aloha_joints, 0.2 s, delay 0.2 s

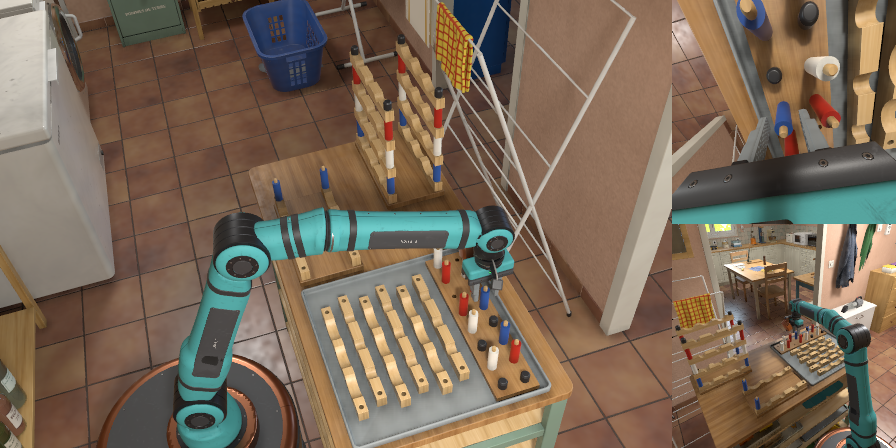R joints -9 16 84 0 79 -100, 810 119 915, 0 0 -100, -95 -32 0, 42. Base. Camera 610 -987 2300, -9 70 -71, 100 4 -8
[-0.157, 0.280, 1.474, 0.002, 1.387, -1.744, 0.38, 0.000, 0.000, 0.000]

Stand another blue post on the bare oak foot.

[-0.157, 0.279, 1.482, 0.002, 1.376, -1.739, 0.01, 0.000, 0.000, 0.000]
